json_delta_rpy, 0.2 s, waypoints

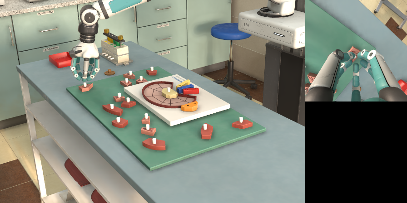R 801 -294 909, 17 -7 -98, -35 -94 0, 22, tips 0 -19 146, 18 -6 147, 11 15 146, -11 15 147, -18 -6 147. Base. Camera 1436 1347 1586, -45 -79 -42, -86 52 -4

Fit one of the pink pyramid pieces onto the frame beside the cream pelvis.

{"arm": {"position": {"x": 0.1, "y": 1.2, "z": -1.2}, "rotation": {"roll": -0.1, "pitch": -0.1, "yaw": 0.2}, "grip": 0.13, "thumb": {"thumb_x": 0.0, "thumb_y": 0.2, "thumb_z": 0.8}, "index": {"index_x": -0.9, "index_y": -0.5, "index_z": -0.8}, "middle": {"middle_x": -0.1, "middle_y": 0.0, "middle_z": 0.0}, "ring": {"ring_x": 0.0, "ring_y": -0.5, "ring_z": -0.9}, "little": {"little_x": 0.5, "little_y": 0.1, "little_z": -0.8}}}
